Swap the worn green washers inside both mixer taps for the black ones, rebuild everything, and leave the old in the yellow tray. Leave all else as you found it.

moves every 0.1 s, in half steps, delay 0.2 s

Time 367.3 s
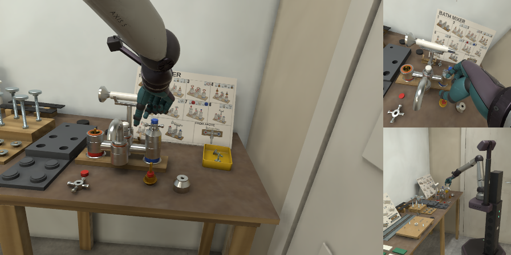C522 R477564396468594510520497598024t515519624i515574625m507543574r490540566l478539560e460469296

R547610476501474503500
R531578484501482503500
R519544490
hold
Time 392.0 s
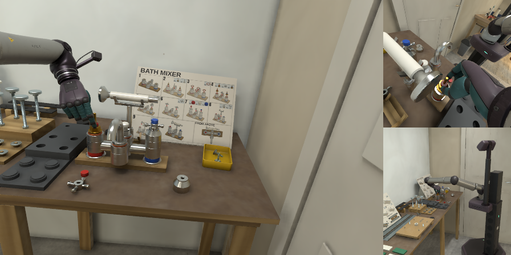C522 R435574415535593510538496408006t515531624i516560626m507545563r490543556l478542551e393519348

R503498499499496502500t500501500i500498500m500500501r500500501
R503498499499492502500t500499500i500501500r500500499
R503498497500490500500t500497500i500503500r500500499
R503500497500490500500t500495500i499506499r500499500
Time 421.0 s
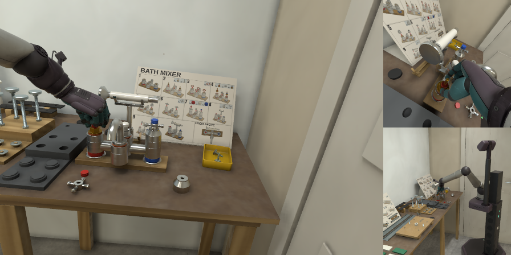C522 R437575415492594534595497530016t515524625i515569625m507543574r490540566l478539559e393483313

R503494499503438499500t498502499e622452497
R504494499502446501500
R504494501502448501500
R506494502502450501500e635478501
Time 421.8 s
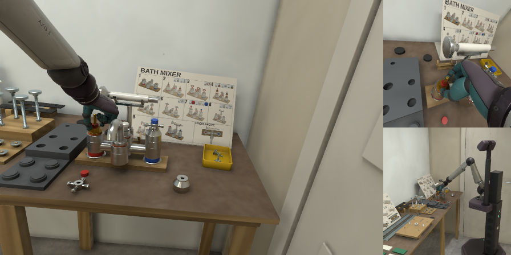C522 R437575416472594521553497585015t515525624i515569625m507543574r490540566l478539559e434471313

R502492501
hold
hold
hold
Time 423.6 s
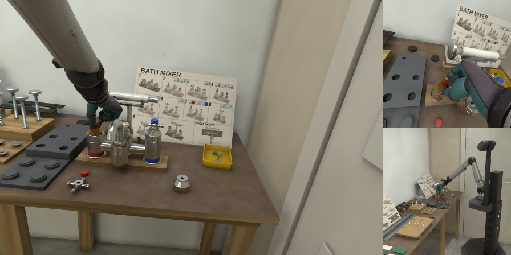C522 R437575416469593517539496592006t515530624i516560625m507544571r490540563l479539557e446472313

R498500495500538500500m500500497r500500497l500500498
R498500493500542500500i502486495m500500497l500500498
R498500493502546501500i502487496m500500497r500501497l500501498
R498500495502546501500i502487495m500500497e367518497
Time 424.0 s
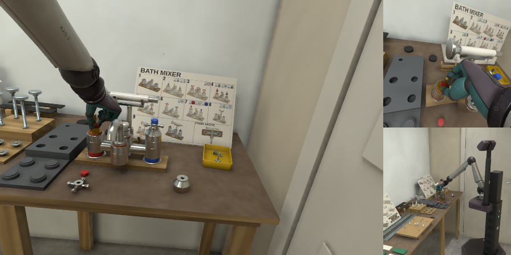C522 R437575416471593520550497586006t514531624i516560625m507544568r491540560l479539554e432471313

R498500495500548500500
R498500495500548500500m500501498r499501498l500501499e380532498
R498500495501560498500e367546499
R496500494501580498500
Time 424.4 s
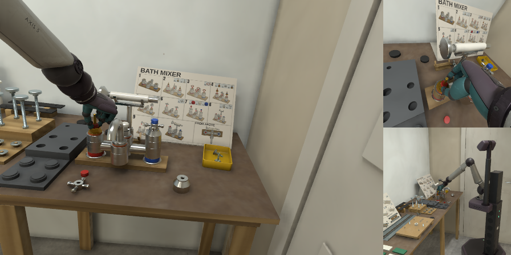C522 R437575415476593527570497572006t514531624i516560625m507544564r491541558l479540552e413474312

R494500494501602498500t503512497m500500499r500502499l500501499
R491498495501616498500e344610521
R489498496501622496500e375618541
R488498498501622498500e413618560
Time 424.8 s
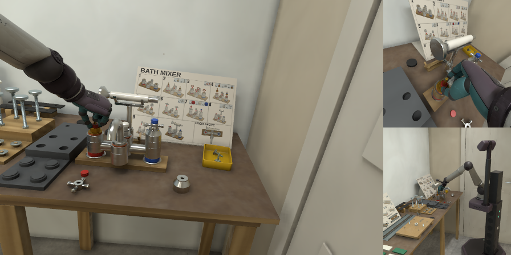C522 R437575415489593534593498537007t514530624i516559625m507545563r490543556l478541551e389486313

R489498500501622498500e447616583
R489500500501622498500e481612601
R490500503500622500500
R490500505498622499500
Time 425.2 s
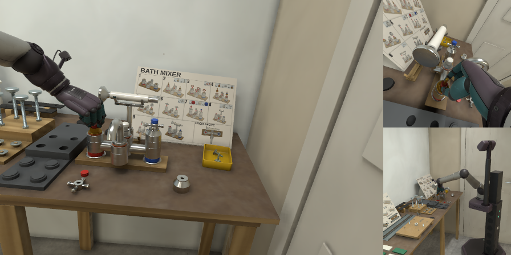C522 R436574415513593534596497473007t513530624i516559625m507545563r490543556l478542550e378503323

R492500506498614499500
R494500504498600499500t505512497
R497500501498576499500
R500500500499546502500
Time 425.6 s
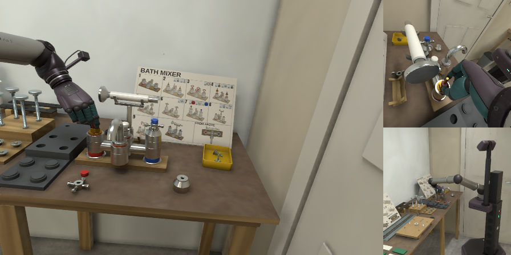C522 R435575415531593520561496421006t513532624i515561625m507545563r490543556l478542550e386517342

hold
hold
hold
hold
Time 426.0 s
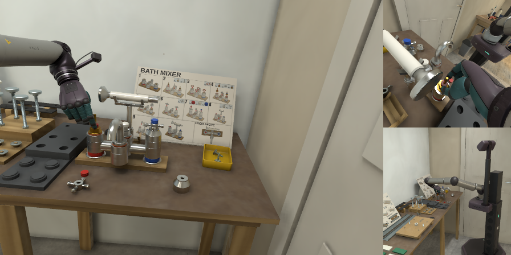C522 R435575415535593511539496408006t514532624i515561625m507545563r490543556l478542550e392521347

R503498497500496500500t503508498i502489497
R503498497500492500500t501503499i501496499
R503498497500490500500t500499500i500501500
R503498497500490500500t500497500i499503500
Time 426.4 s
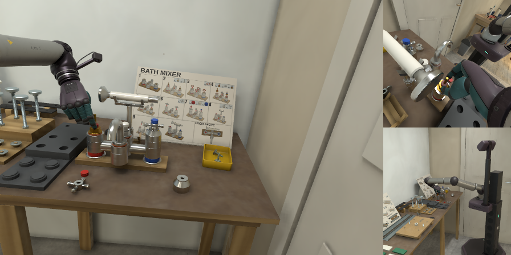C522 R435575415534593511540496408007t514531624i516561625m507545563r490543556l478542550e391521347

R503500497500486500500t500495500i499505500
R501500496500476500500t501495500i500506500m500499505r500498504l501498502
R502498494500456500500m500499504l500498505
R505496493500434500500t501499500i500502500m499499507r500498507l500499504
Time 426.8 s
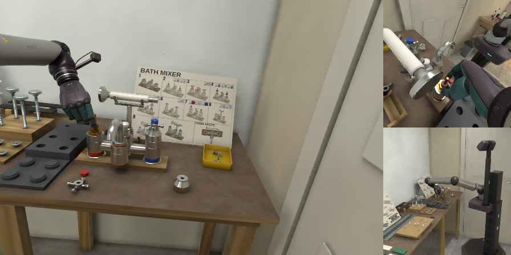C522 R435575415533593513547496412014t514526624i515566625m507544564r490543557l479541551e389519345

R507496492500406500500m499499506r500500504l500499505
R510496491500382500500m500500503r500500504
R510498491501366498500m500500502l501499504
R512498491501358498500m500500502r500500502l500500502
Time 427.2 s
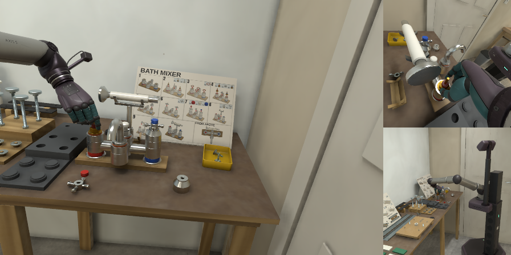C522 R436575416524593526579497439016t515525624i515569626m506543571r490541563l478539557e381510332

R511500493501356498500
R510500495500356500500m500500502r500499501l500500501
R508500496502370501500m500501502r500499501
R507500498502388501500
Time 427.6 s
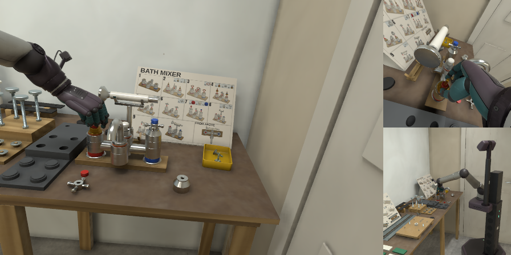C522 R437575415499594535599497510015t515525624i515569626m506543573r490541565l478539559e384491316

R504498499502402501500
R504496499503418499500t498501501
R504494501504432499500e642450500
R504492501504444499500t499501500
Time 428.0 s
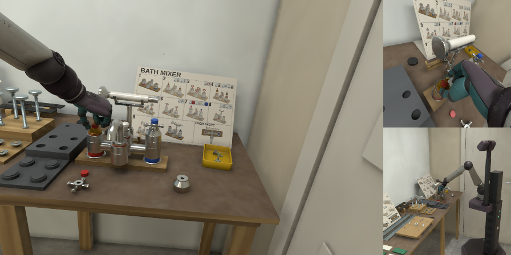C522 R437576415480594528578498562016t515525624i515568626m506544574r490540566l478539560e407476313

R504492501504452501500
R506492502502458501500
R504492501502470501500
hold
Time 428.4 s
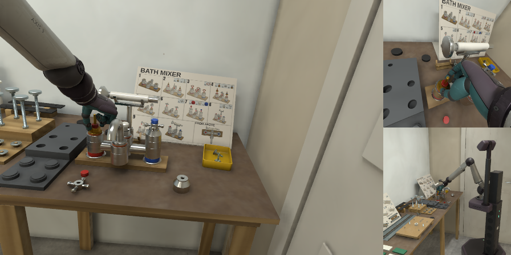C522 R437576415473594523557497582015t515526624i515568626m506544574r490540566l478539560e428472313

R501494498
R501496498
hold
hold
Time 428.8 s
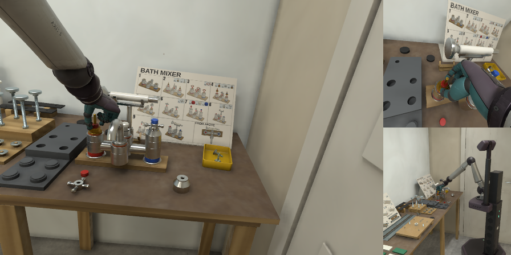C522 R437575416471593521551496586015t515526624i515568626m506544574r490540566l478539560e434471313

Rt500505500i500495500
hold
Rt500505500i500494500
Rt500499500i500494500
Rt500499500i500494500
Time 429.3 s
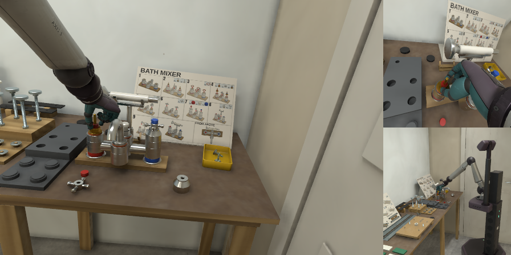C522 R437575416471593521551496586010t515529625i515564626m506544574r490540566l478539560e434471313

hold
Rt501511497i501492497m500500499r500500499l500501499
Rt502518495i503486495m500500497r500500497l501500497
R499500496500504500500t502521493i503482492l501500497
R499500496500514500500t502520494m500500497r500500497l501501497
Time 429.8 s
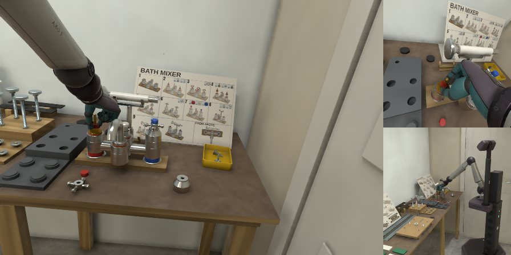C522 R437575416471593521551496586007t515529624i516560626m506544574r490540565l478539559e434471313

R499500496500528500500i503482493m500500497r500500497l501501497
R499500496500538500500m500500497r500500497e394512500
R498500495500548500500t503521493i504480492m500500497r500500497l500500498
R498500495500558500500i504479491m500500497r500500497l500500498e365530497
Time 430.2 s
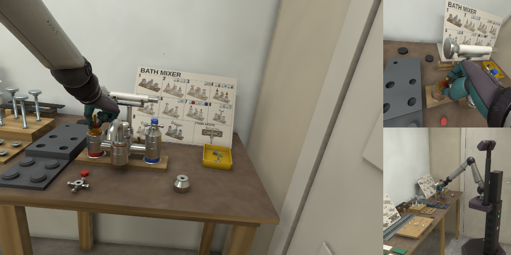C522 R437575416473593523558497581006t515531624i516560625m506544570r490540561l479540555e425472313

R498498495501564498500m500500497l500500498
R495498496501576498500m500500497r500501498l500501498
R493498495503590499500
R492498497503604499500t505520494m500500497
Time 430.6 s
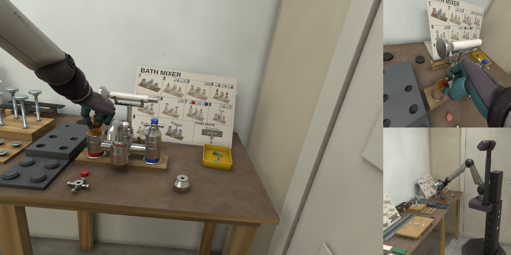C522 R437575415480593530579498561005t513532624i520560626m506544566r491540558l479540553e405477312

R491498497503612497500t507520494m500501498r499501499l500501499e378598533
R490498499501614496500e407602552
R491498501501614496500
R490498503501614498500t509520493i500479491r500502499
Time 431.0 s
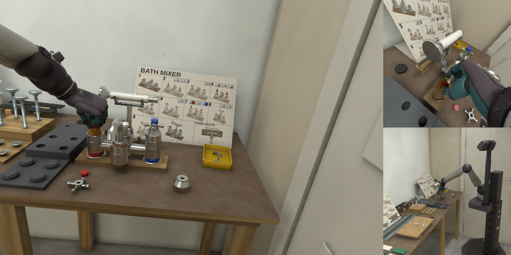C522 R436575415499593536599497511005t512532624i520560626m506545563r490541557l478541551e385490316

R492498504501616498500
R492498504500616500500
R494500504500616500500t512520493e538608620
R494500504500606500500
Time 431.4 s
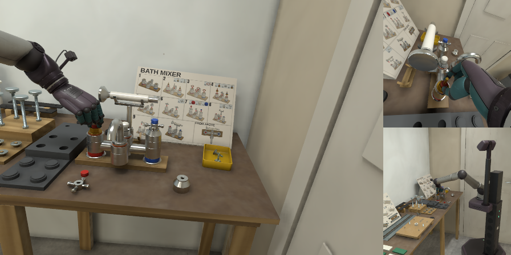C522 R435575415520593530588497452005t511533623i518560626m506545563r490543556l478542551e381506330

R495500502498592499500
R499500504498568499500t516518494i502478490
R503500503
R508500503500520500500
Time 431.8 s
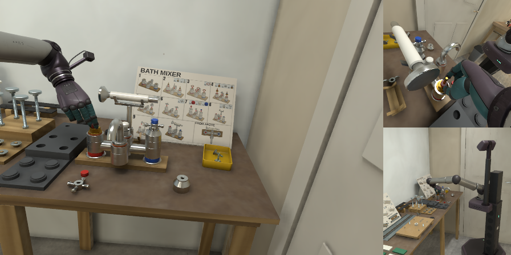C522 R434574415533593515550496413003t509534623i518560626m506545563r490543556l478542551e389518345

Ri498476489
hold
Rt507517494i497478491
hold
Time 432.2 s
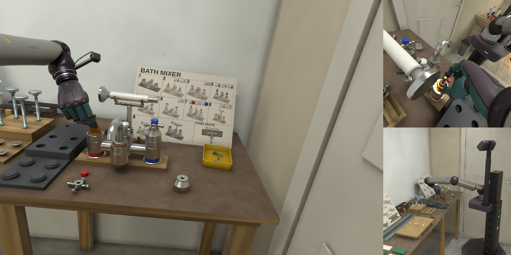C522 R434575415534593511539496408002t510535623i521560626m506545563r490543556l478542551e392520347

Rt507514496i501482493m500500501r500500501l500500501
Rt507503499i501495497m500498504r500497503
Rt507491502i500508500m500499509r500498508l501498505
Rt507488502i499511500m500499506r500498508l501497507
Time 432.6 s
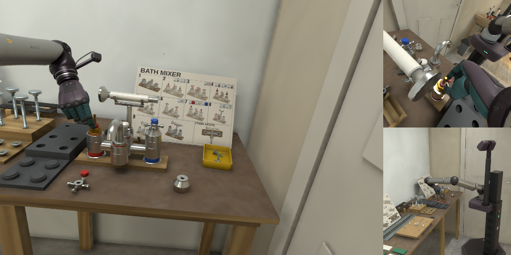C522 R434574415534593510539496408002t508535623i516559625m506545563r490543556l478542551e392520348

Rt506486502i499511501
Rt502492500i499506500m500500502l500499504
Rt500498500i500501500r500500502
Rm500500502
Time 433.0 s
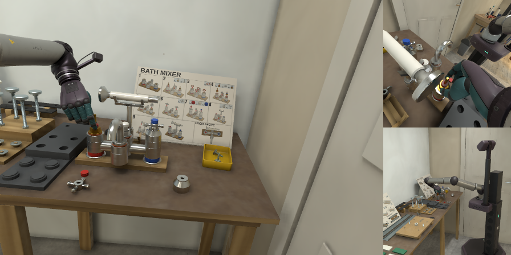C522 R435575416535593510538496408019t515523625i515571625m507543570r490540565l479539558e393520348

R501484496m500500502
R501462498
R501442498
R503432499
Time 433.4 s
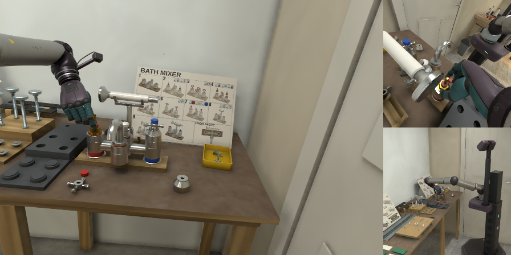C522 R435573415535593510538496408020t515522624i515571625m507543573r490540566l479539560e393520348

R503442497
hold
R501482496
hold
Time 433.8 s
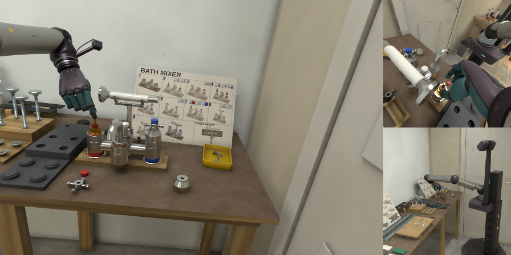C522 R435564415535593510538496408020t515522624i515571625m507543574r490540566l479539560e394517347

hold
hold
R502494494t500499500i500501500
R508468477499490502500t500487500i500513500
R520436456499480502500t500483500i500517500
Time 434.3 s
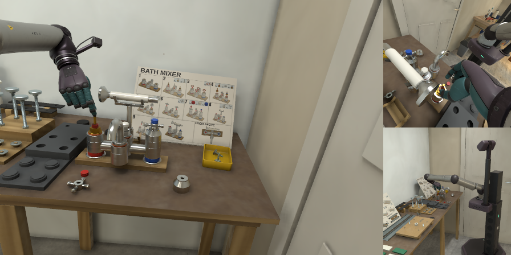C522 R435563415535593510538496408020t515522624i515571625m507543574r490540566l479539560e395516347

R544416435499470504500i500514500
R570416421499462504500
R603440420497460503500
R624468425497458503500t500499500
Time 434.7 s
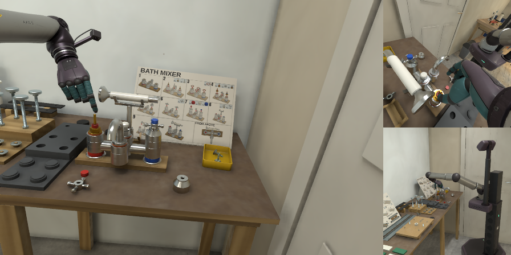C522 R438555410532594514548496412044t515506625i515588625m507543574r490540566l479539560e390504337

R638500434495460502500
R641526444497462503500
R636552451495462502500
R629574459495460502500
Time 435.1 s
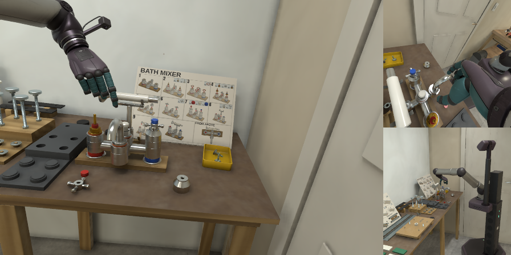C522 R457550399526595519566496425046t515505625i515588625m507543574r490540566l479539560e392492326

R623590465496458501500
R617602469497460501500
R614606472497460501500
R613610474497462501500
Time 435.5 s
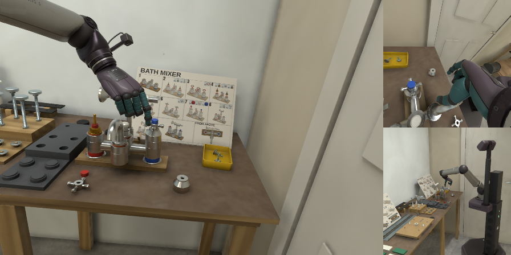C522 R476561393521596521580496441046t515505625i515589625m507543574r490540566l479539560e397488325

R611610474497462501500
R609608475497464501500
R597594477497468501500
R581578482499474502500
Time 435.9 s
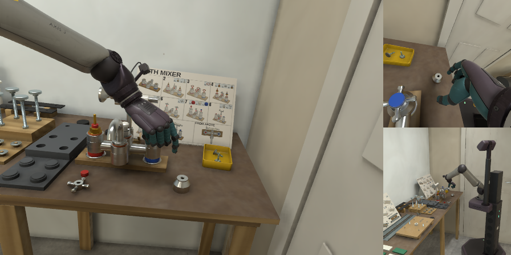C522 R493578390515596523591496458046t515505625i515589625m507543574r490540566l479539560e405489332

R553550487500482500500
R531528492
hold
hold
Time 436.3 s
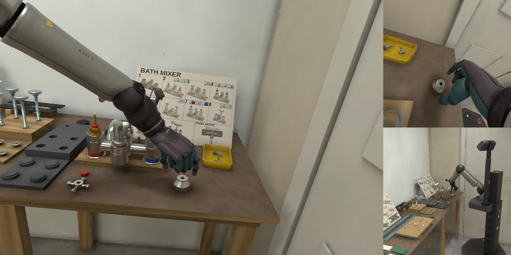C522 R505590387511597524596496471046t515505625i515589625m507543574r490540566l479539560e413491338

hold
hold
R504514501t500502500i500498500
R504528506t500509500i500491500m500500499r500500498l500501499
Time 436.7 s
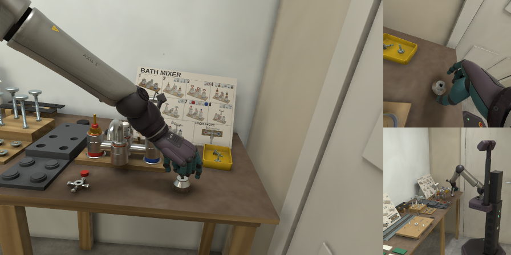C522 R506591387511596524596496472046t515505625i515589625m507543574r490540566l479539560e413492338

R504540508t500502500i500497500m500500501r500500499l500501500
R504544508t500511500i500489500m500500499r500500498l500501498
R503538503t500499500i500502500m500500501r500500501l500500501
R502532501
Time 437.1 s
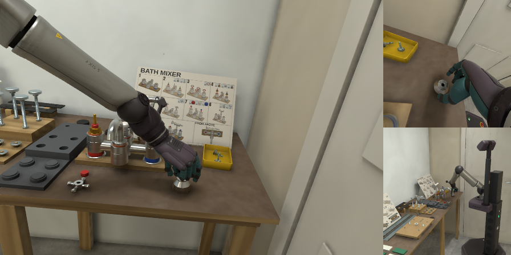C522 R506596388511597524596496472037t515511625i515582626m507543574r490540565l478539559e414495342

R501522498
R501516498
hold
hold
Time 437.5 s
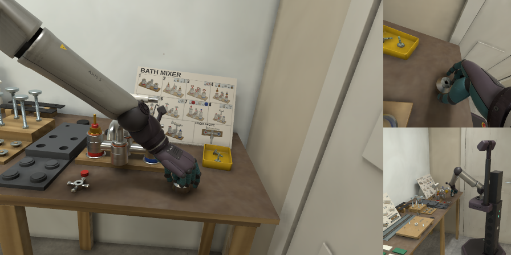C522 R506600389511596524596496472039t515510625i515584626m507543574r490540566l478539560e414498344

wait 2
Rt500504500i500495500
hold
Rt500504500i500495500
Rt500503500i500495500
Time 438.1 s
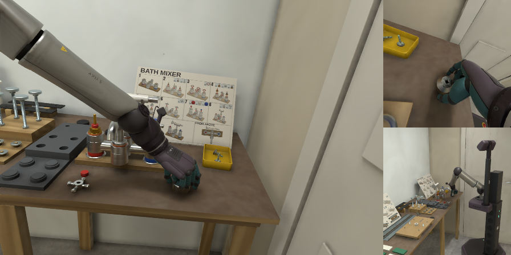C522 R506601389511596524596496472036t515511625i515582626m507543574r490540566l478539560e414498344

Rt500503500i500495500
Rt500503500i500495500
Rt500499500i500494500
Rt500503499i500496499l501500499
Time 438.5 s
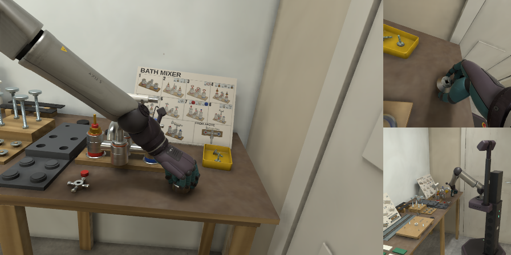C522 R506601389511596524596496472030t515515625i515576626m507543574r490540566l478539560e414498344

Rt501510498i501491498m500500498r500500498l501500498
Rt501517497i502487497m500500497r500500497l501500497
R501484498t501517498i502486497m500500497r500500497
R499458497t501517498i502484497m500500497r500500497l501500497
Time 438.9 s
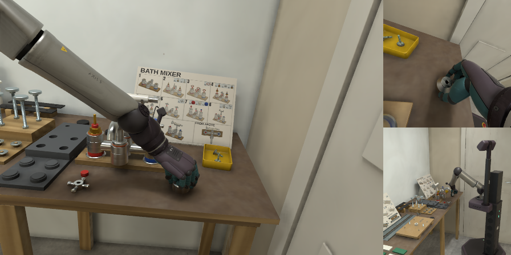C522 R506601389511596524596496472028t515516624i515574625m507543573r490540564l479539558e414498344

R489424502500502500500m500500497r500500497
R471396509500504500500m500500497r500500497l500500498
R453380517500506500500m500500497r500500497l500500498
R440372521500508500500
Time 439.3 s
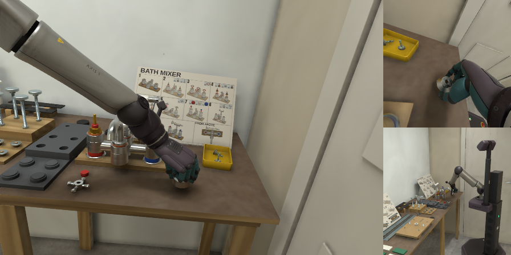C522 R505592389511596524596496472027t515516624i516574625m507543569r490540561l479539555e412494340

R432370525500510500500m500500497r500501497l500501498
R427372525500512500500
R420378529500512500500m500500497l500501498
R410390534499512502500
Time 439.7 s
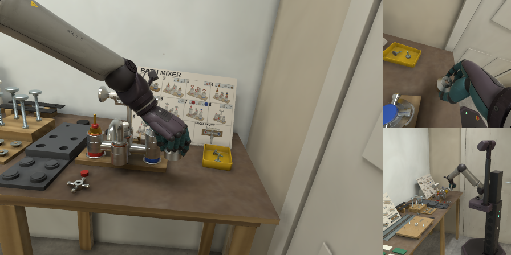C522 R495572393513596523594496467027t515516624i516574625m507543565r491541557l479540553e406486329

R395408539499512502500m500501498r499501499l500501499
R380434545499510502500
R371458547500510500500
R364478549500510500500m500501500r500502499
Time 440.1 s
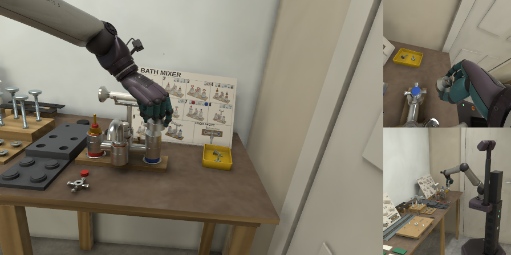C522 R480557399513597522592496461028t515516624i516574625m507544563r490542556l478541551e401484323

R361490550500512500500
R359496552500512500500
R361500550500510500500
R361504550500510500500
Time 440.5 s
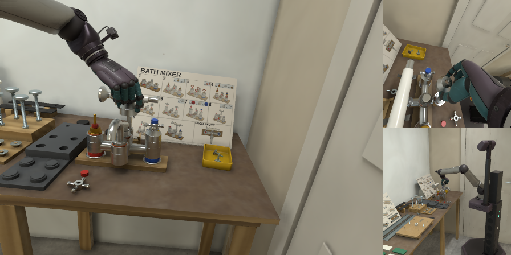C522 R458554407515596521589496455028t515516624i516574625m507545563r490543556l478541551e394490324

R381516543501508503500
R413538531501506503500
R452554517
R479562505
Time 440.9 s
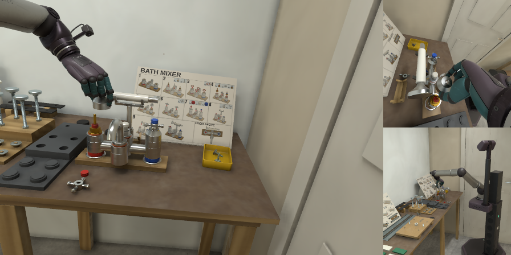C522 R438556414516596521587496451028t515516624i516574625m507545563r490543556l478541551e389497328

R494552500
R499534497500500500500
hold
hold
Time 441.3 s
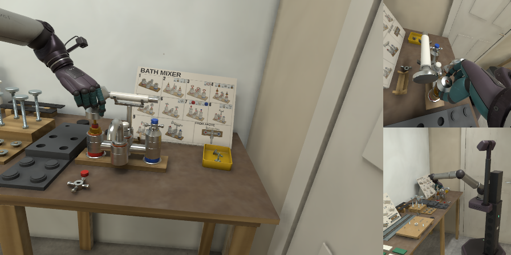C522 R436565415516596521587496451028t515516624i516574625m507545563r490543556l478541551e387501330

hold
hold
R501502496
R501506496
R501512498
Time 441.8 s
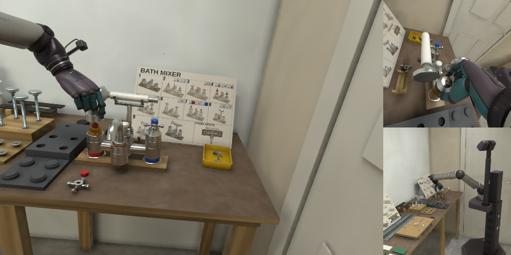C522 R436566415516596521587496451028t515516624i516574625m507545563r490543556l478541551e386501330

R503518499
R503524499
R503528497
R501528496
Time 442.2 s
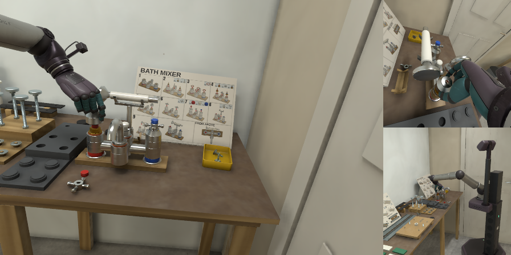C522 R436569416516596521587496451028t515516624i516574625m507545563r490543556l478541551e386502331

R501528496
R501528498t502516497
R501526498
R501520498
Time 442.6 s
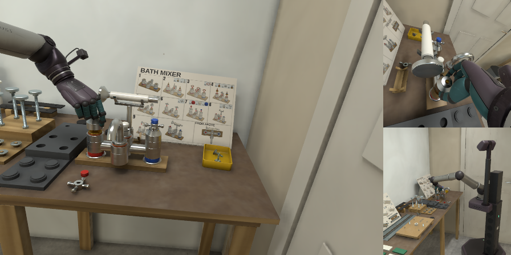C522 R436574415516596521587496451028t515516624i516574625m507545563r490543556l478541551e385504332

R501514496
R501508496
hold
hold
